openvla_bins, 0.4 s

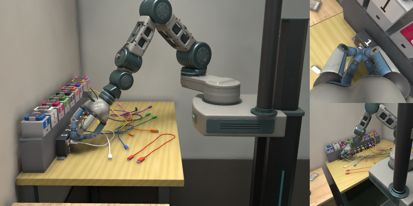R -277 119 1146, -59 78 -20, -24 7 97, 3, tips 0 -12 155, 8 0 157, 0 10 158, -6 0 151. Base. Camera 479, 0 -96 -27

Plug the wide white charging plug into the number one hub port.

128 128 128 128 128 128 38 128 115 133 152 128 137 128 152 137 111 128 135 128 128 128
